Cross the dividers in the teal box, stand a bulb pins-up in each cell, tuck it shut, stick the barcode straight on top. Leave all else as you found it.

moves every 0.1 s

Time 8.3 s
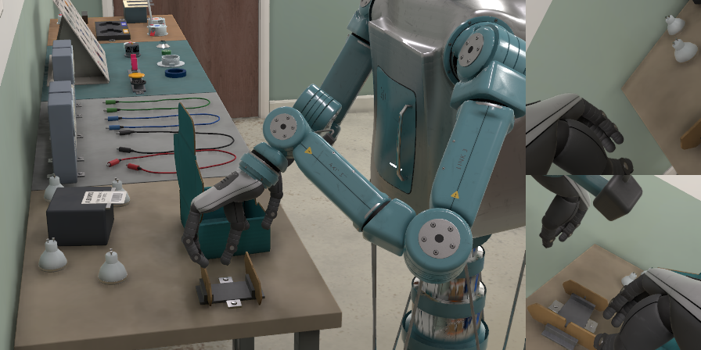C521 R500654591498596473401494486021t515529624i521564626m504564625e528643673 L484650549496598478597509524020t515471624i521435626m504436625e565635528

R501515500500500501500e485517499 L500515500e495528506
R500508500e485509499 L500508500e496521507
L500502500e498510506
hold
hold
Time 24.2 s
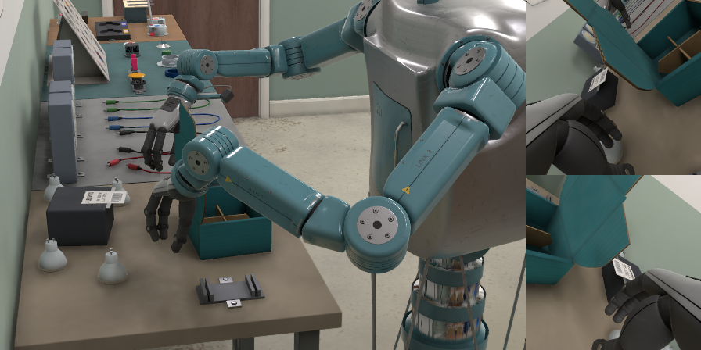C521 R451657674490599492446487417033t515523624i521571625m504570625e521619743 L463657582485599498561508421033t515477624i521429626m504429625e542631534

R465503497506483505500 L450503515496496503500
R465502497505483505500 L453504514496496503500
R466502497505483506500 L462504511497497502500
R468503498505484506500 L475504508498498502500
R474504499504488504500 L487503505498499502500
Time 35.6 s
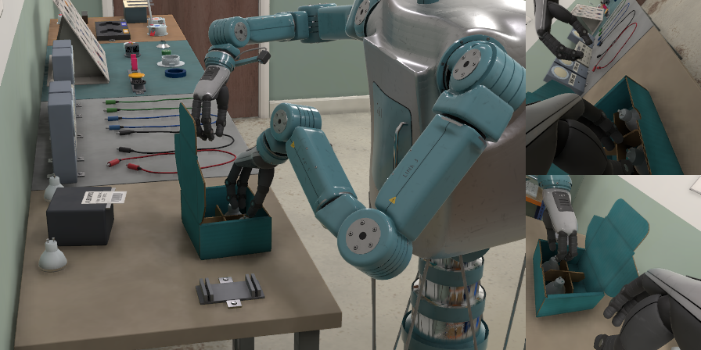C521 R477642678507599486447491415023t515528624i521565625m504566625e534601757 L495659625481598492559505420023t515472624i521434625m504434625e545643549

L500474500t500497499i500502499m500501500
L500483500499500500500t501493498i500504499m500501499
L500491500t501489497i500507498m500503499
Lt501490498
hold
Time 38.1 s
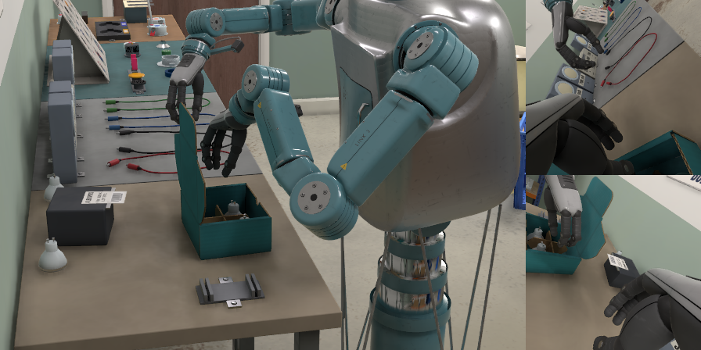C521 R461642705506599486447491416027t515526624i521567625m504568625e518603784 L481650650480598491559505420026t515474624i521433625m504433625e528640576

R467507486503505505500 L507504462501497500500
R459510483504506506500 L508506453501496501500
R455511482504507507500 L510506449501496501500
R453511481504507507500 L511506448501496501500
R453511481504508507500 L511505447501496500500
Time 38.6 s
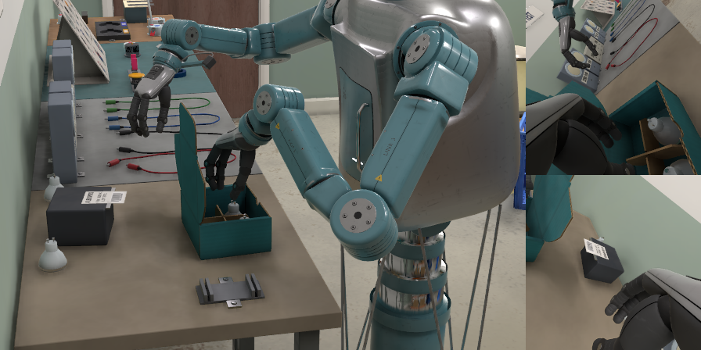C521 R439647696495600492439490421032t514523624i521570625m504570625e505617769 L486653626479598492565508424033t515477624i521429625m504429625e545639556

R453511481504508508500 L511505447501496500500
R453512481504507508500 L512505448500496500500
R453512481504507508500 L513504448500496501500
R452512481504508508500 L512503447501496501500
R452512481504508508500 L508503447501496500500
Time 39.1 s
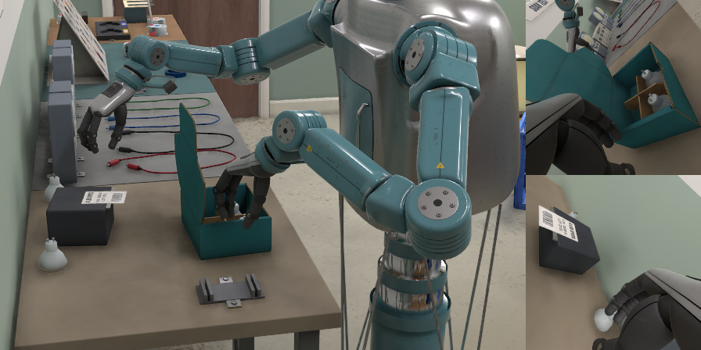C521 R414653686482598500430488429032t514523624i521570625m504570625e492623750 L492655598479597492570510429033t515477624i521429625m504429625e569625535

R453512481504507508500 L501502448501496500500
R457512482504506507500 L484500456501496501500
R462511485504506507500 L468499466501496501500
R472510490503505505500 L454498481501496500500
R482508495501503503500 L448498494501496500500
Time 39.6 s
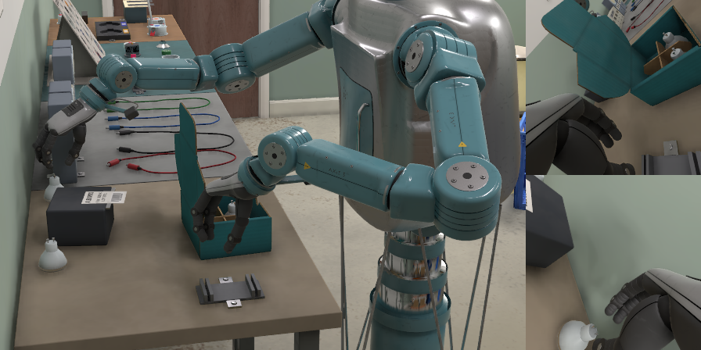C521 R393658678472596509424484436032t514523624i521570625m504570625e483621730 L482655578479597493575512435033t515477624i521429625m504429625e572618531

R492504498500501502500 L447498505500496501500
L447498509500496501500
R500500500 L447499512500496501500
L447500514501496501500
L448501516501496502500
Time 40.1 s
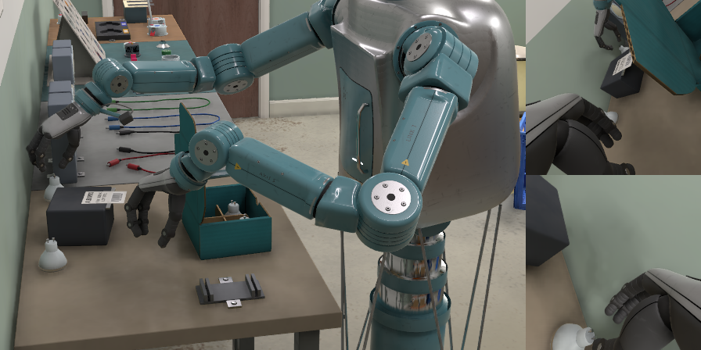C521 R391659677471595510424483437032t514523624i521570625m504570625e483621728 L454655582479597493579513440033t515477624i521429625m504429625e546627544

L449501517500496502500
L449502518500496501500
L449503519501495501500
L450505521501495502500
L451506522501496502500
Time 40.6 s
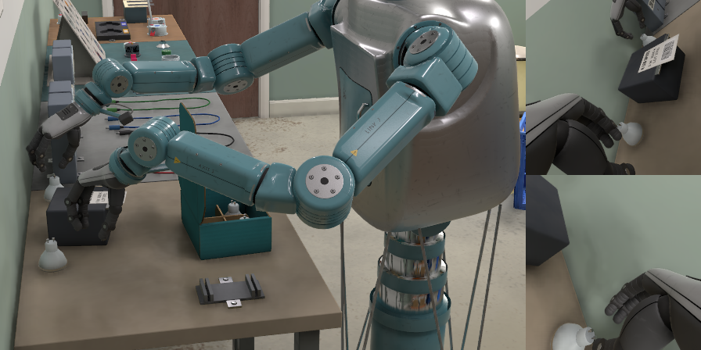C521 R391660677471595510424483437032t514523624i521570625m504570625e483621728 L430656590478597494583515446033t515477624i521429625m504429625e524626561

L454507521500496501500
L459507519500496501500
L471506514
L483505509
L492503504500499501500
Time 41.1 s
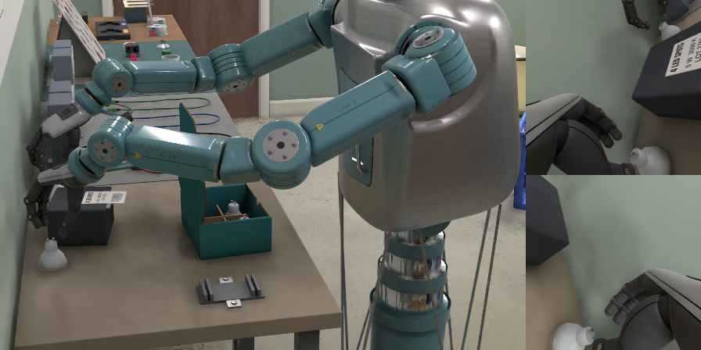C521 R391660677471595510424483437032t514523624i521570625m504570625e483621728 L409659599477597493585516450033t515477624i521429625m504429625e510617578

hold
hold
hold
R501504501 L500505500
R502509501 L500509500
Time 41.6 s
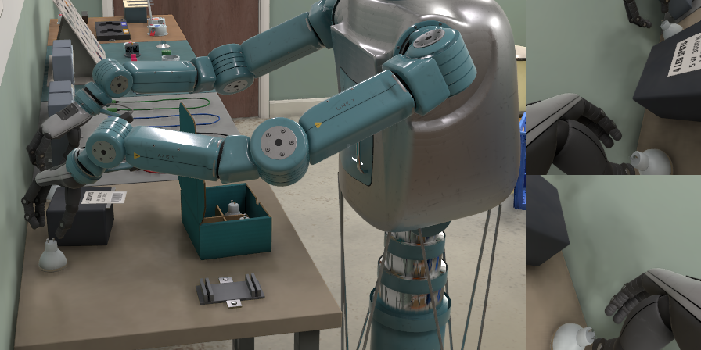C521 R391660677471595510424483437032t514523624i521570625m504570625e483621728 L408660600477597493586517451033t515477624i521429625m504429625e510617579

R502515501 L500515501
R501518500t501502500i500498500m500497500 L500518501t500496500i500502500m500502500
R500517500t501508500i500493500m500491500 L501517501t500491500i500507500m500507500
R500512500t501511500i500489500m500488500 L500511500t500487500i500511500m500511500
R500506500t500510500i500489500m500492500 L500505500i500511500m500511500
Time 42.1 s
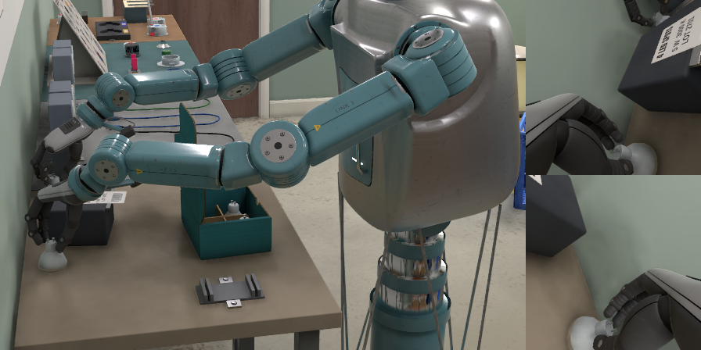C521 R392668678471595510424483437020t515529624i521565625m504563626e484624727 L409668600477597493586517451020t515470625i521435625m504435625e510619582

Rt500503500i500495500m500494500 L500502500t500496500i500505500m500504500
Rt500500499i500499499m500499499 L500501500t500498499i500501500m500499500
R500501500t501506498i500497498m500497498 Lt501492497i500503498m500500499
Rt501511497i499494498m501497498 Lt501487495i500507497m500503498
Rt501512496i499493498m501496498 Lt501486496i499508497m500504498
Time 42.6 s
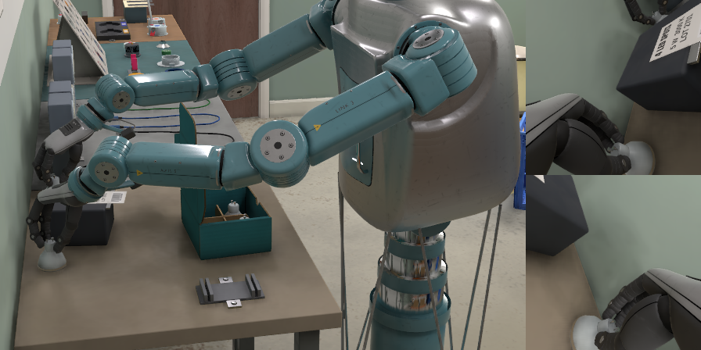C521 R392668678471595510424483437014t515532624i521561625m504560625e484624726 L409668600477597493586517451014t515467624i522438625m504437625e510619582

Rt501512497
R500497500i500493498m500495499 Lt502488497i499508498m500504499
R501491500m500495498
R510484500500498500500
R525481501500495500500
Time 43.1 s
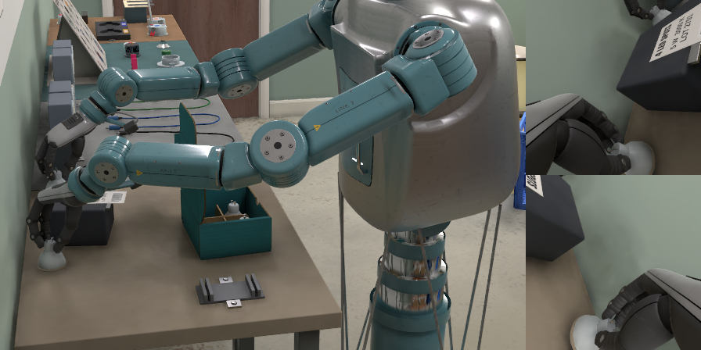C521 R393665677471595509425483436014t516532624i521561625m504560625e485624729 L409668600477597493586517451014t515466624i521438625m504438625e510619582

R539483502500492500500e514506538
R549486504500490500500e518505542
R554490504500490500500e521505541
R555492504500490499500
R555493505500490499500
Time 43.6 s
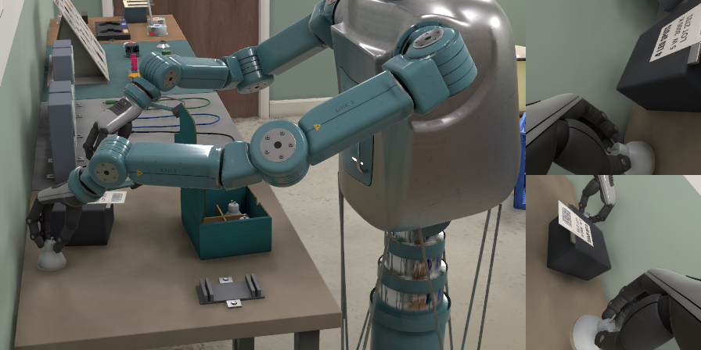C521 R421657679469595504438483424014t516532624i521560625m504560625e494627749 L409668600477597493586517451014t515466624i521438625m504438625e510619582

R554492506500490499500
R555491506500490499500
R555491504500490499500
R554491500500490499500
R553490496500490499500
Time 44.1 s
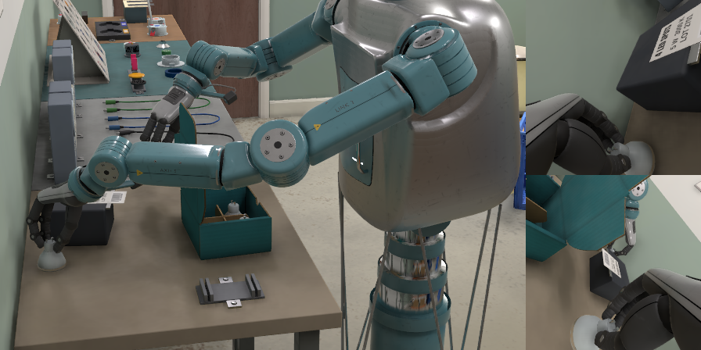C521 R449652681469595499452483414014t516532624i521560625m504560625e505624765 L409668600477597493586517451014t515466624i521438625m504438625e510619582

R551490488500490499500
R548490478500489500500
R542491468500489500500
R535491460500490499500
R528492454500490499500
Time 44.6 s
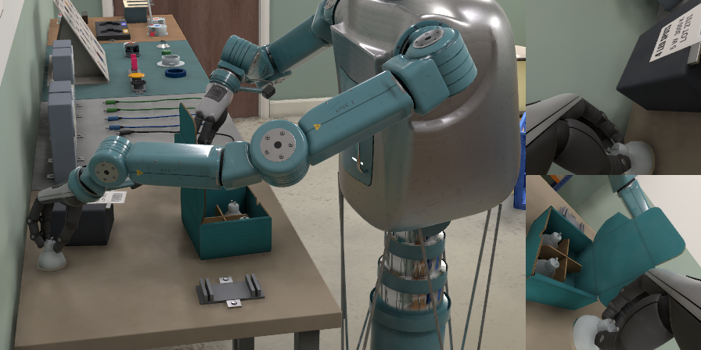C521 R472648666470595493469483407014t516532624i521560625m504560625e505628761 L409668600477597493586517451014t515466624i521438625m504438625e510619582

R522493451500490500500
R516495449500490500500
R512497447500490499500
R508499446499490499500
R505502446499490500500
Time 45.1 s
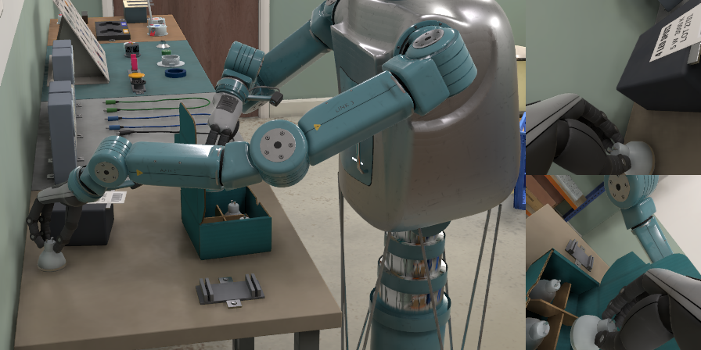C521 R478646641472595488484484403014t516532624i521560625m504560625e494634735 L409668600477597493586517451014t515466624i521438625m504438625e510619582

R503508449499490500500
R501515455500491500500
R500518467500493500500
R500517483499495500500
R500512495
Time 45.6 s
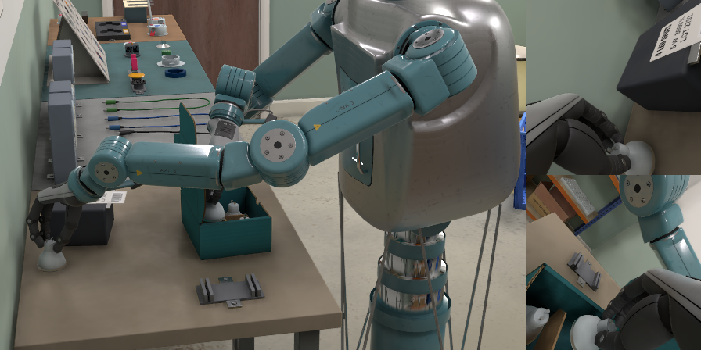C521 R480653620474595484499483401014t516532624i521560625m504560625e492636719 L409668600477597493586517451014t515466624i521438625m504438625e510619582

R499506500
R499502500
R500501500500500501500
R500500500
hold
hold
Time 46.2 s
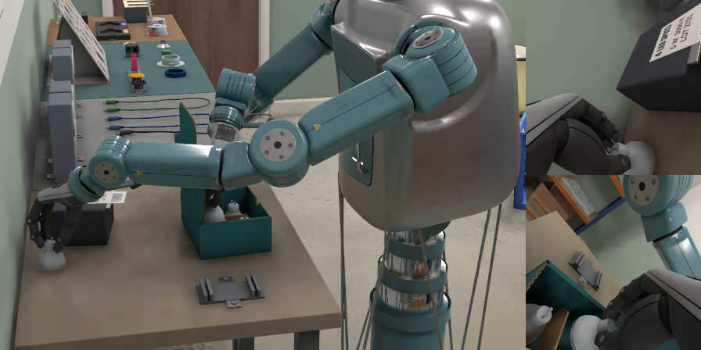C521 R479654620473595484499483401014t516532624i521560625m504560625e493636719 L409668600477597493586517451014t515466624i521437625m504438625e510619582

hold
R500504501 L501494500
R499510501500501500500 L504487498500501500500
R499518501 L515481493500502500500t501489496i500509497m500504498
R500523501 L529479488500503500500
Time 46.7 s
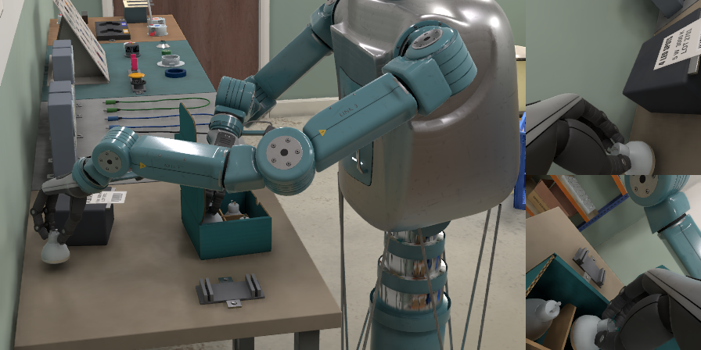C521 R479658621473595484498483401014t516532624i521560625m504560625e495638720 L411663599477597493585517450013t515466624i521438625m504438625e512620577

R501523501t501512496m500496499 L541481483500504500500
R500518500 L547484481500505500500
R500513500 L550487481500505500500
R500509500t501509497i499494498m500497499 L552489481501505499500
R500505500t500503499i500498499m500499499 L552490481501505499500e541502462
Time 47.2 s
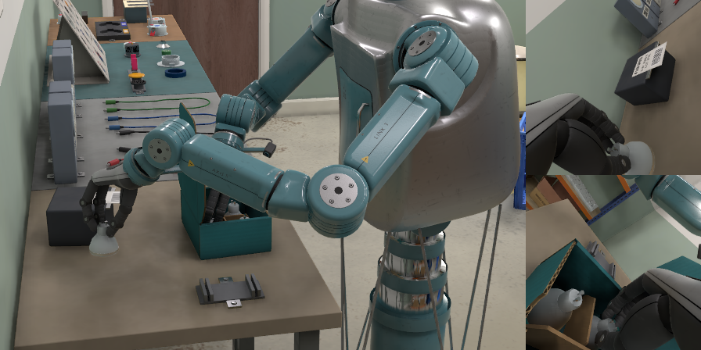C521 R479667621473595484498483401014t516532624i521561625m504560626e498641722 L438655589476597495580517443013t515467624i522438625m504438624e531629556

Rt500499500i500501500m500501500 L552492482500505499500e542498464
Rt500499500i500501500m500501500 L553494483500505499500
Rt500498500i500502500m500502500 L553495485501505499500
Rt500498500i500502500m500503500 L553494486501505499500
Rt500497500i500503500m500504500 L554495488500505499500
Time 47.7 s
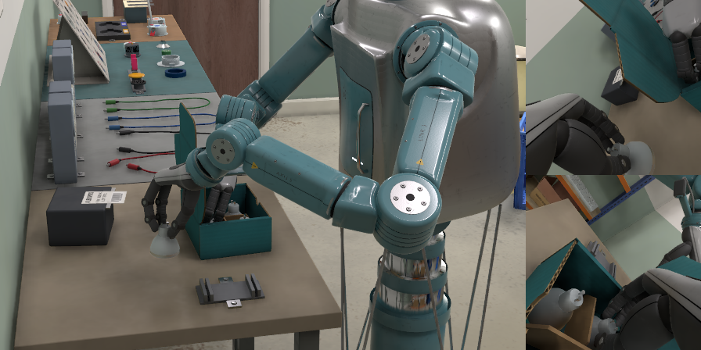C521 R479667621473595484498483401019t515529624i521564625m504563626e498641722 L465651581476597497575517436013t515467624i522438625m504438624e555626539

R500495500 L555495491500505500500
R501490500i500502500m500503500 L554495497500505500500
R500483500 L550494510501505499500
R500478502500501499500m501500499 L543494524501505499500
R500473513500504497500t500501501m501499500e490490507 L527494538500505499500
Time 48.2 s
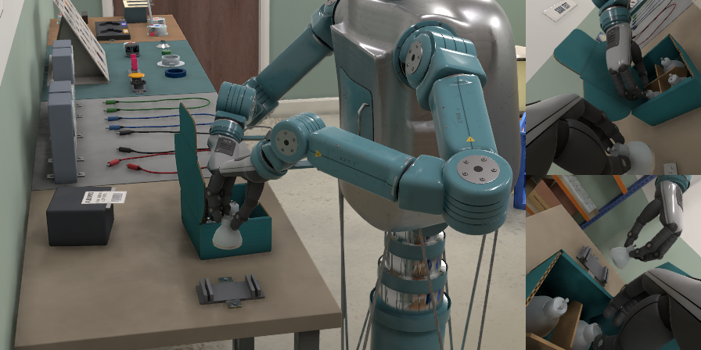C521 R479660622474595484497483402024t515527624i521566625m504566625e496639721 L491648586475597499569517430013t515467624i522438625m504438624e577613529

R502472527500507494500i500499500 L510494548500505500500
R502478541499509492500 L495495553501504500500
R501485550499511490500 L487496553500504500500
R499489554499511490500 L482497552500505499500
R496490554500511490500 L479499551500505500500
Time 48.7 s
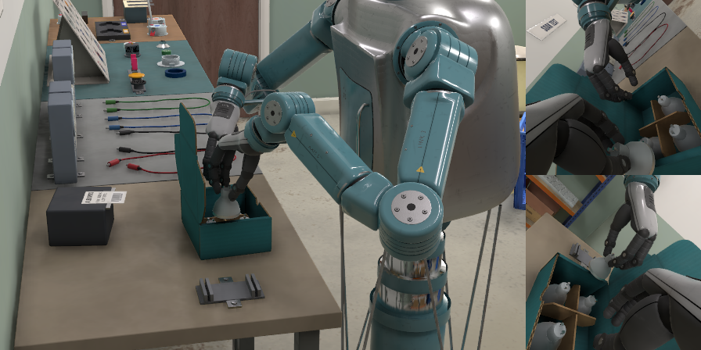C521 R480650645486598486477483404022t515528625i521565625m505565626e496635739 L486646613476597502563517424013t515467624i522438625m504438624e557630541

R493489553500511490500 L477502550500505500500
R492487553499511490500 L477505549500505500500
R491486553499511490500 L478510544500504500500
R491487553500511490500 L481515537501504500500
R493489550500511491500 L488516523501503501500
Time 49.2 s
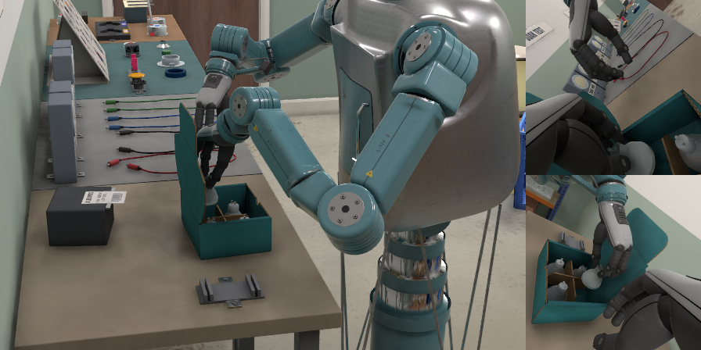C521 R476643673501599486456488411022t515528625i521565625m505565626e505625764 L475651636477597504557517420013t515467624i522438625m504438624e538638560

R494491544500510492500 L494514510
R496494532500507494500 L498509502
R498498520500504496500
R499501510
hold
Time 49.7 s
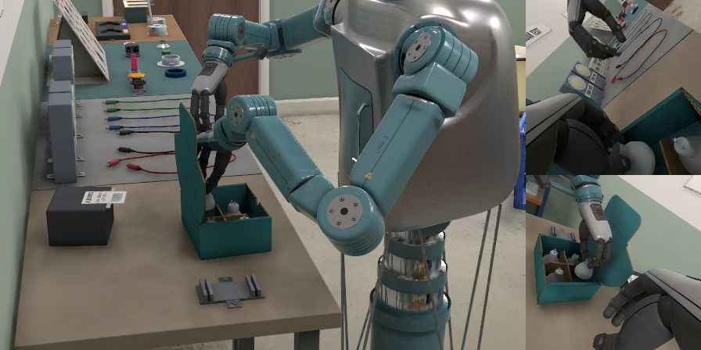C521 R475641686507599486447492416022t515528625i521565625m505565626e513614777 L474654637476597504556517419013t515467624i522438625m504438624e538640563

hold
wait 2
L502504500
L502510501
L502518501t503488497i499508497
L500523501
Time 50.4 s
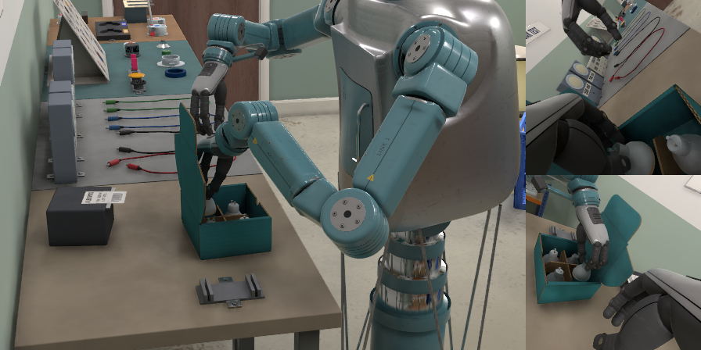C521 R475641685507599486447492416022t515528625i521565625m505565626e513614777 L475657638476597504556518419013t515467624i522438625m504438624e540641563

L500522500
L500518500
L500513501
L500509501t501491497i499506498m501502499
L500505500t500497500i500502500m500501500
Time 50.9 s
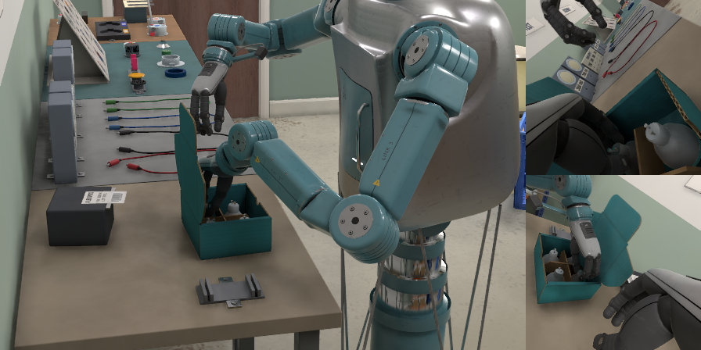C521 R475641685507599486447492416022t515528625i521565625m505565626e513614777 L475667638476597504556518419013t515467624i521438625m504439624e543644563

Lt500501500i500499500m500499500
Lt500502500i500499500
Lt500502500i500499500m500498500
Lt500503500i500498500m500498500
Li500498500m500497500
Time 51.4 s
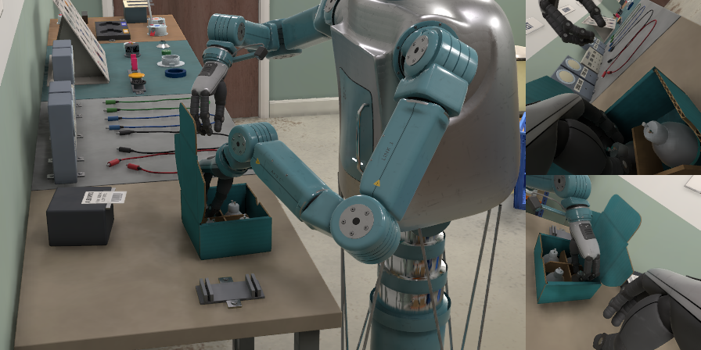C521 R475642685507599486447492416022t515528625i521565625m505565626e513614777 L475667638476597504556517419018t515469625i521436625m504436625e544644563

hold
Lt501502500m500499500
hold
hold
Lt500501500
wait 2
L500499500
L500496500
L500492500
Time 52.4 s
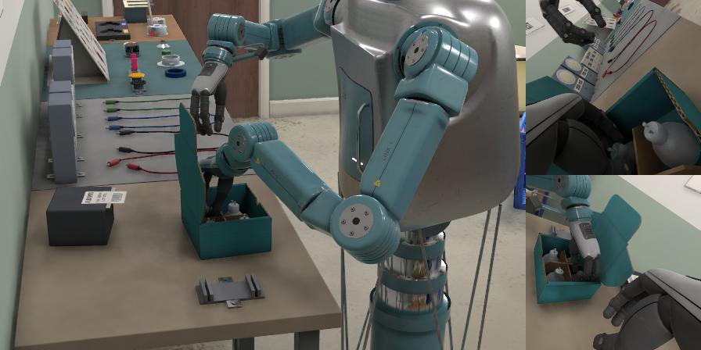C521 R475641685507599486447492416022t515528625i521565625m505565626e513614777 L475667638476597504556518419023t515473625i521434625m504434625e543644563

L500487500
L500483500t500499500m500499501
L502476501m500501501
L506471502
L514472503m500501500
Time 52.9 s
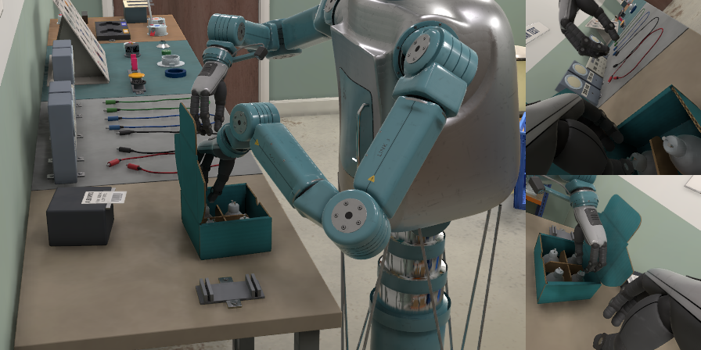C521 R475641685507599486447492416022t515528625i521565625m505565626e513614777 L476656638476597504556518419022t516472625i521434625m504434626e539641563

L520479504
L518488504
L512496503
hold
L502500500
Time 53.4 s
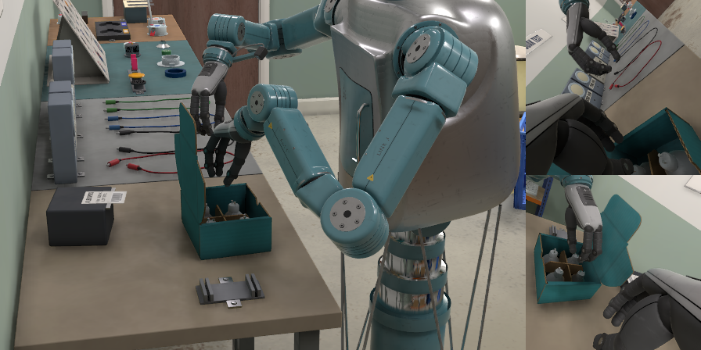C521 R475642685507599486447492416022t515528625i521565625m505565626e513614777 L483650640476597504556518419022t516472625i521434625m504435626e539641563

hold
hold
hold
B496500501
B484499505
B468498510
